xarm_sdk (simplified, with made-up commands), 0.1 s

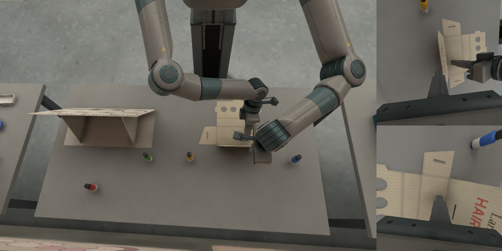R 538 158 866, 41 0 -91, 91 1 41, 0. L 628 159 987, -12 0 -99, -99 -1 12, 0. Base. Camera 879 -19 1858, -37 -8 -93, -5 100 -6
right.set_servo_cartesian([537.8, 158.0, 865.7, 155.8, 0.3, 90.8])
right.set_gripper_position(0)
left.set_servo_cartesian([628.4, 159.5, 986.7, 172.8, -0.1, -89.5])
left.set_gripper_position(0)
base.move(0.0, 0.0, 0.0)

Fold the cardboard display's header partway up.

right.set_servo_cartesian([538.3, 157.3, 860.7, 156.0, 0.3, 90.7])
left.set_servo_cartesian([628.1, 160.0, 986.8, 172.5, -0.2, -89.4])
base.move(0.1, 0.1, 0.0)
